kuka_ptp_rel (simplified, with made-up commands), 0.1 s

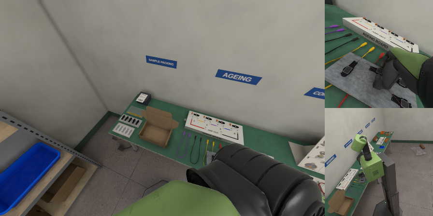R joints -39 42 51 23 77, 128 -541 9, 17 20 -97, 82 -57 2, 16, tips 17 25 106, 17 69 108, 6 44 73, -10 41 65. Torso joints 907. Base. Camera 119 -34 857, 57 -28 -77, -44 -90 0

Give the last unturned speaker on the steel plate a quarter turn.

PTP_REL {A1 -1.99, A2 1.25, A3 3.30, A4 -2.66, A5 2.56}
GRIP(16.3)
